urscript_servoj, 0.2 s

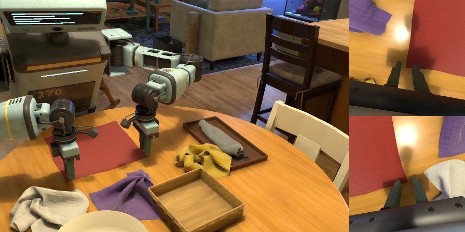R joints 118 27 -84 100 85 -94 -18, 515 -94 38, 1 0 -100, 100 0 1, 26. L joints 124 41 -91 108 89 -88 -24, 503 178 38, 0 0 -100, -100 1 0, 26. Torso joints 293. Base. Camera 1423 -283 717, -75 47 -47, 51 86 5
servoj([2.0564, 0.4729, -1.4627, 1.7413, 1.4758, -1.6380, -0.3084]) # right
rq_move(194) # right
servoj([2.1598, 0.7174, -1.5949, 1.8813, 1.5538, -1.5409, -0.4130]) # left
rq_move(195) # left
set_torso([0.293])
set_base([0.000, 0.000, 0.0000])

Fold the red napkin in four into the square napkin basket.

servoj([2.0557, 0.4741, -1.4621, 1.7408, 1.4752, -1.6364, -0.3097]) # right
servoj([2.1592, 0.7188, -1.5945, 1.8810, 1.5529, -1.5398, -0.4125]) # left
set_base([0.000, 0.000, 0.0001])
